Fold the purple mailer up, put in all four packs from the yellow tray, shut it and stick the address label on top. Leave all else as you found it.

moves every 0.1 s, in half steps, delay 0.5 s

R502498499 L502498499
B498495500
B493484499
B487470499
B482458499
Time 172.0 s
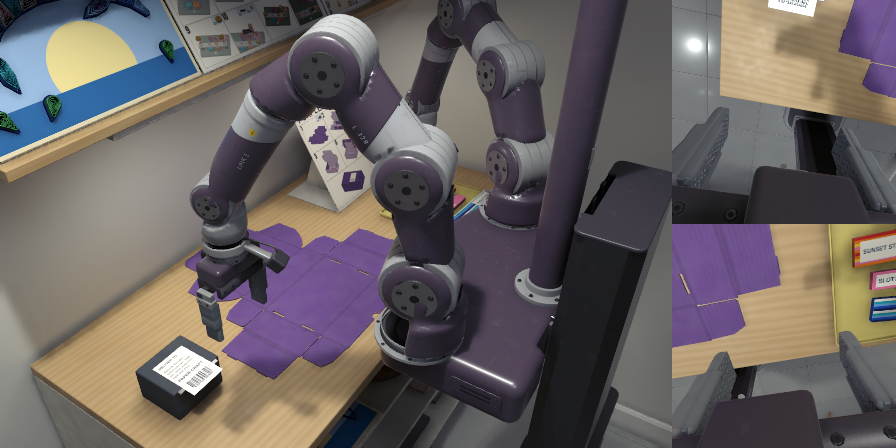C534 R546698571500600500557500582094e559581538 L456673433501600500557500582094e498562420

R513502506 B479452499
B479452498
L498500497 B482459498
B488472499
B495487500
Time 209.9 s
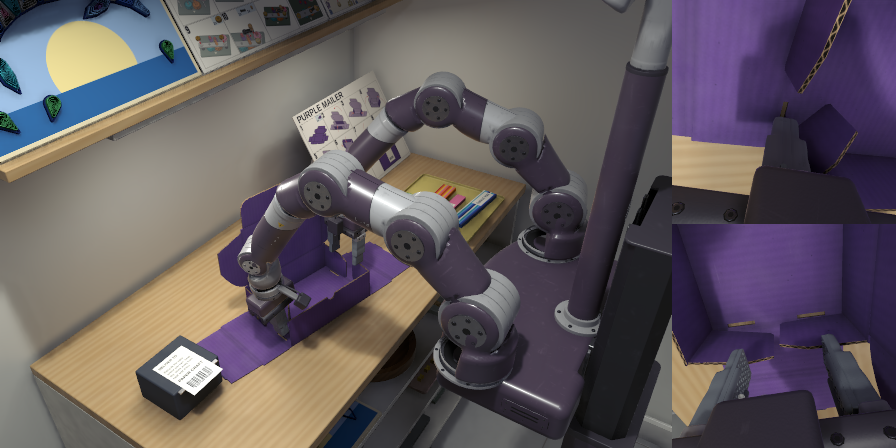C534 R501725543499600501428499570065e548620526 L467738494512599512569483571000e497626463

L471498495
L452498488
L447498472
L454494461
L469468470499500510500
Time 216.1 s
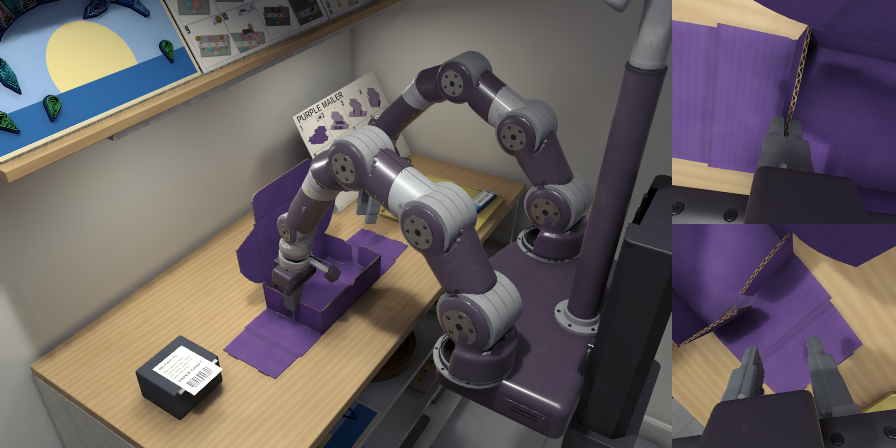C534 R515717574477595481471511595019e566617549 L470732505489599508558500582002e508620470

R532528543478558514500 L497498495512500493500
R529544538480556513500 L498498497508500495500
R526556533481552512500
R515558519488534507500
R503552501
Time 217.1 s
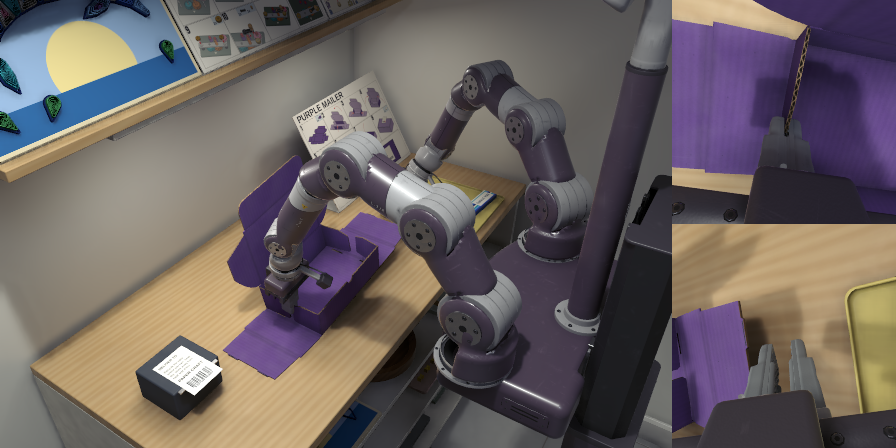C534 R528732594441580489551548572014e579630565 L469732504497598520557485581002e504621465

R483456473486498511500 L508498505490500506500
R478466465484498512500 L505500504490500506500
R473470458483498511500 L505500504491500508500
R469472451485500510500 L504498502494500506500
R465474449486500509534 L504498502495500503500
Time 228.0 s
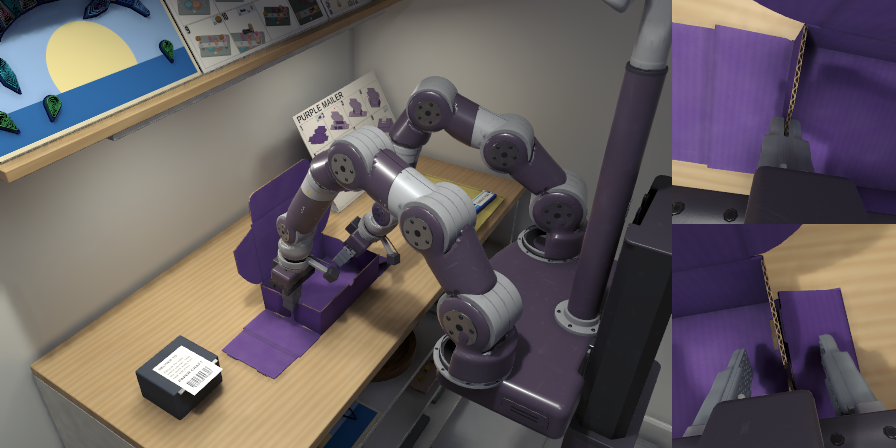C534 R501735557458581540558491581062e544622527 L469732505488599509558500582002e508620470

R506484501476498484500
R504476510490500480500
R504474507495500482500
R498476497493498488500e510490494 Le497504502
R496476493491498489500e507490496
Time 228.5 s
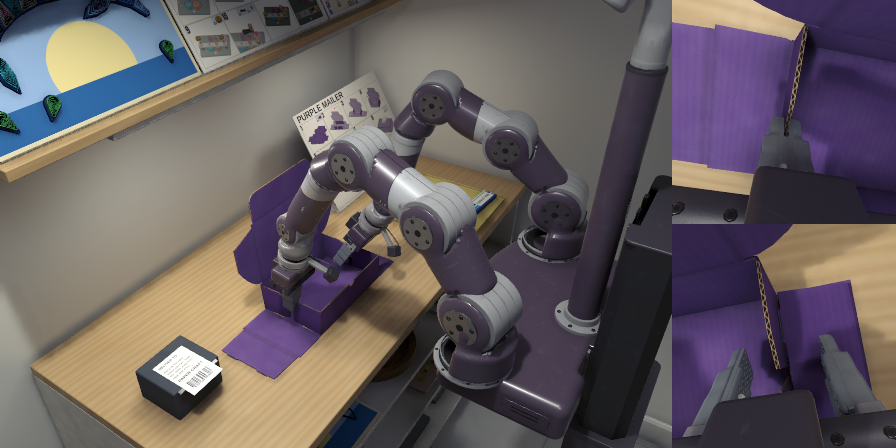C534 R501735556458588521557508582062e549620533 L469732505488599509558500582002e508620470

R496468493491498489500
R500458500495500489500
R503456501494500487500
R500452500494498487500
R500448500492498484500
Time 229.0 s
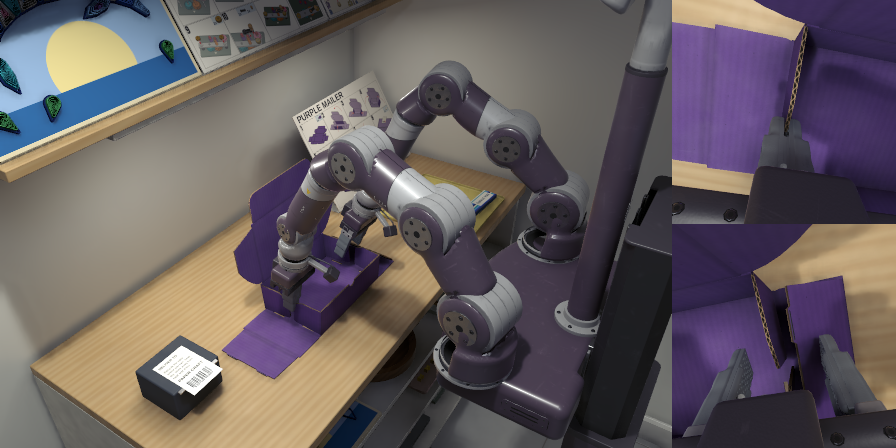C534 R501729557470595513558507582062e552616533 L469732505488599509558500582002e508620470

R502442503490500485500
R517450523478500507500
R532462543466502533500
R528478541475502532500
R513490520491502515500
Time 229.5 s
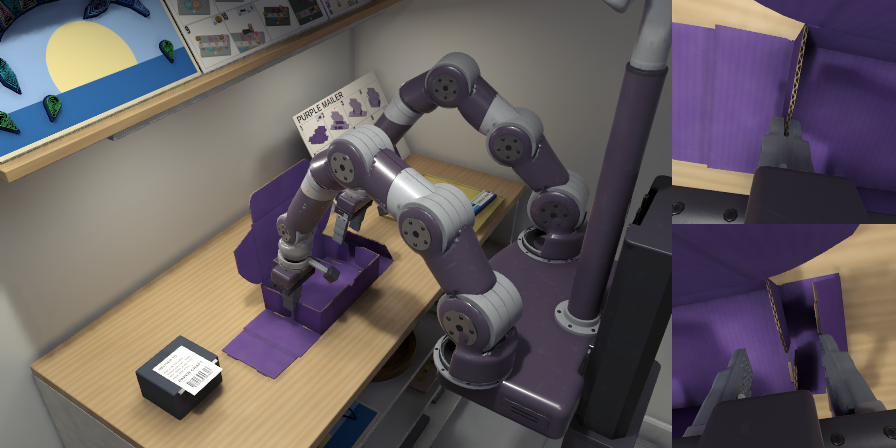C534 R501716557484598506557504582062e555611531 L469732505488599509558500582002e507620470

hold
hold
hold
hold
R520490516499500503500
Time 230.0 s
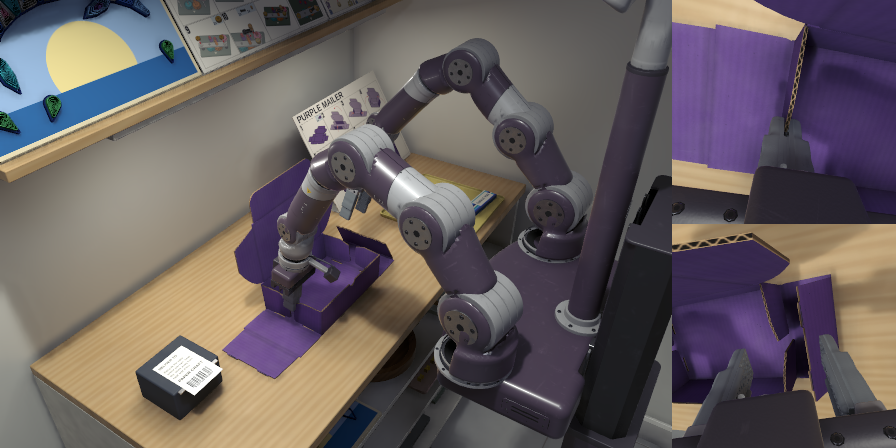C534 R506709564468594490555527579062e564607538 L469732505488599508558500582002e507620470

R539480532499502506500
R554482556498502511500 L501500497505500497500
R560498573495504515460 L500500496510500494500
R560528583496506519460 L498500494511500491500
R555562579495506522460 L496500493511500491500
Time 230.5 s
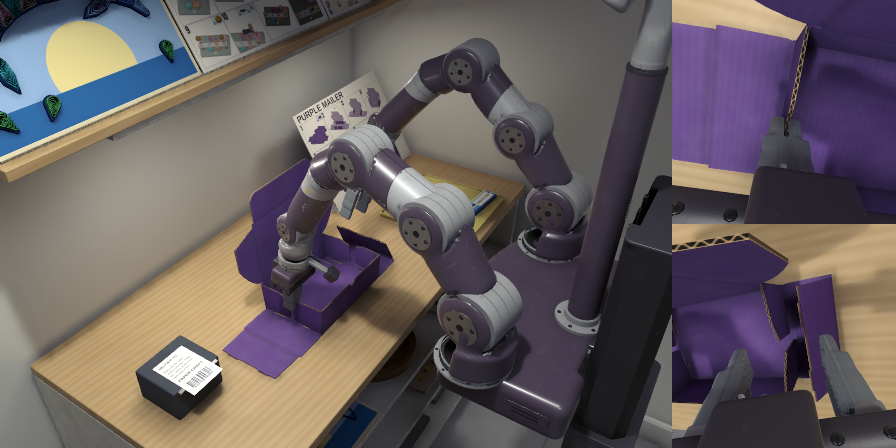C534 R507708565468594490556527578062e565607539 L469732505488599508558500582002e507620470

R535590559496506524485 L496500493511500491500
R516606533497506521500 L496500493512500493500
R493598493499506517500 L498500494508500495500
R475580461499504513500 L500500496
R471558450500502507500
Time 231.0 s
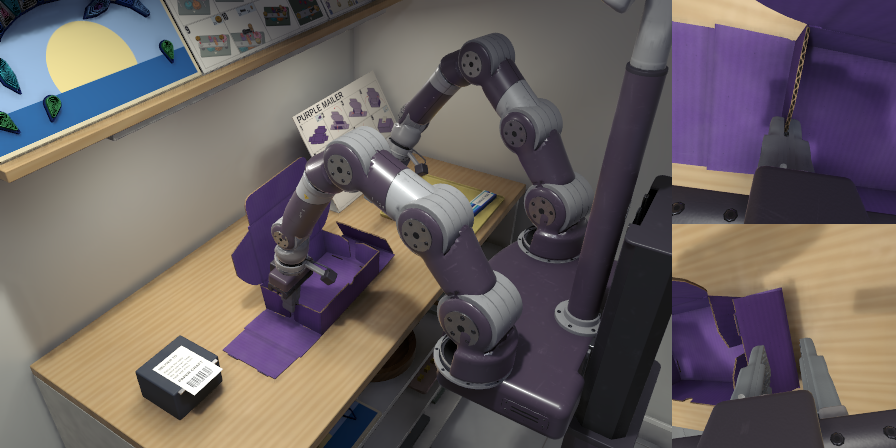C534 R521712583453588488553539575020e574611552 L469732504493599515558491581002e505620467

R473542453
R469522451
R466504446
R474478459 L502500499498500501500
R486458478 L503500501495500503500
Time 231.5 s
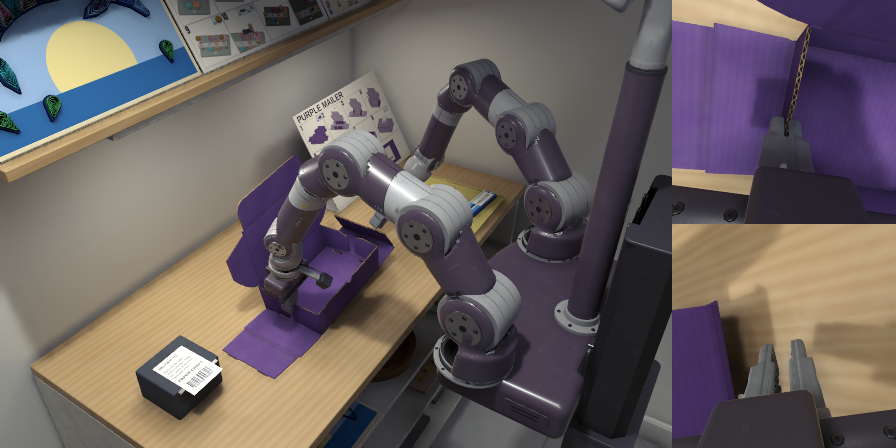C534 R518736581441580487550549572014e570628562 L468732504497598521557485581002e504620465

R492460484 L504500502492500505500
R486472478 L505500504490500506500
R481480470 L505502504490500506500
R476484466 L505502504490500506500
R476488463 L504502502491500508500
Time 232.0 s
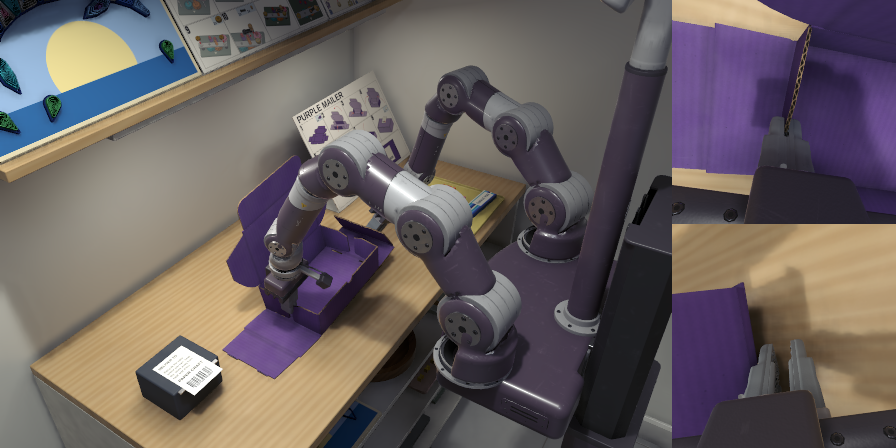C534 R512734572441580488550548572014e566626556 L468732504496598519557487581002e504620466

R475488461 L502502503493500507500
R475486461
R478486465
R485488476e488490489 Le501504502
R500494496
